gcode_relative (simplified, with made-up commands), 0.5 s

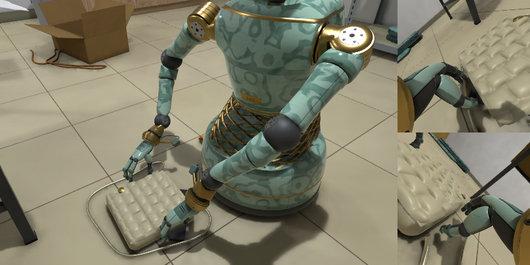R 285 -306 42, 32 2 -95, 95 -4 32, 56, tips 33 4 103, 18 73 105, 3 73 105. L 369 -64 47, -12 -17 -98, -95 30 6, 51, tips 13 -7 105, 18 -71 106, 3 -71 105. Camera 745 297 728, -65 -49 -57, -60 80 0

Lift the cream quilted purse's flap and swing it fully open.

T1 G91 G1 X3.0 Y13.1 Z-0.1 A-0.1 B0.3 C-4.9 S56.1
T2 G91 G1 X-7.2 Y-12.4 Z0.0 A-0.1 B-0.2 C1.9 S51.4
